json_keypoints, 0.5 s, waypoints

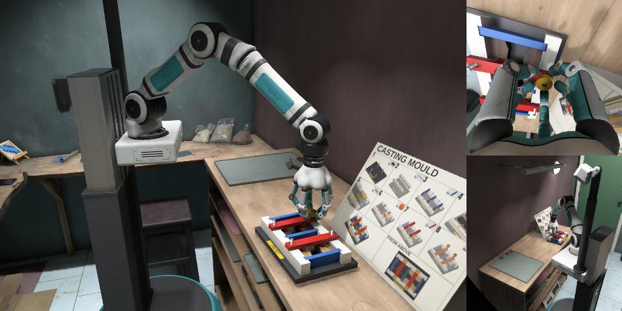R 573 -341 85, 0 1 -100, 90 -43 0, 38, tips 0 -27 146, 25 -9 146, 16 22 147, -16 22 146, -26 -8 147. Base. Camera 295 -1234 584, 6 94 -33, 100 -7 -3
{"arm": {"points": [572.8, -341.4, 205.5, 547.1, -328.3, 85.4, 599.7, -353.2, 85.6], "thumb": [0.0, -27.1, 146.3], "index": [25.4, -8.7, 146.3], "middle": [16.1, 21.8, 146.5], "ring": [-15.9, 21.9, 146.4], "little": [-25.9, -8.2, 146.6]}, "base": [0.0, 0.0, 0.000]}

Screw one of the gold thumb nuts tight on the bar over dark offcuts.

{"arm": {"points": [573.6, -341.4, 205.4, 549.4, -358.4, 85.4, 597.6, -324.2, 85.4], "thumb": [0.0, -27.0, 146.2], "index": [25.2, -8.7, 146.4], "middle": [16.3, 22.5, 146.2], "ring": [-16.0, 22.0, 146.4], "little": [-26.5, -8.5, 146.2]}, "base": [-0.2, -0.2, 0.001]}
